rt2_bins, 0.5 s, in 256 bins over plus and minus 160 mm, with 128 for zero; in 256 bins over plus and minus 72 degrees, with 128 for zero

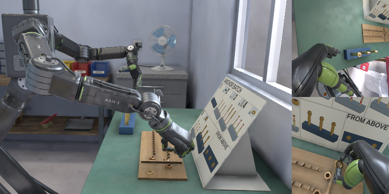R 501 -490 50, 5 42 -91, 94 -32 -10, 11, tips 18 28 107, 18 63 109, 6 45 64, -10 41 58, -22 40 53. L 466 182 189, -65 -67 -36, -68 31 66, 96, tips 15 12 123, 21 -106 124, 4 -106 125, -13 -107 122, -28 -104 102. Base. Camera 186 -1312 441, 24 94 -23, 97 -24 2

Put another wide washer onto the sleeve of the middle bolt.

0 127 132 137 126 125 130 255 128 128 128 128 128 128 128 128 128 128 128 128 128 128 128 128 128 128 128 128 128 0 128 128 128 128 128 128 128 128 128 128 128 128 128 128 128 128 128 128
